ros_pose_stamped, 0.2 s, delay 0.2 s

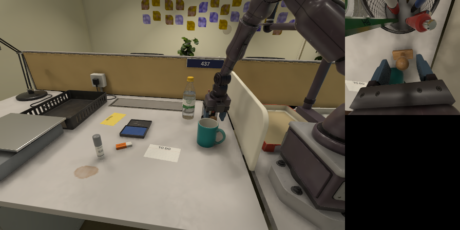R 274 -283 75, 4 -16 -99, -98 -22 0, 61. Camera 374 376 415, 11 -88 -46, -99 -13 1
pose: {position: {x: 0.2741, y: -0.2833, z: 0.0751}, orientation: {x: 0.778, y: -0.623, z: 0.064, w: 0.052}}
gripper: {position: 0.0615}

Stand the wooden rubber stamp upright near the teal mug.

pose: {position: {x: 0.2750, y: -0.2852, z: 0.0526}, orientation: {x: 0.783, y: -0.617, z: 0.067, w: 0.054}}
gripper: {position: 0.0300}
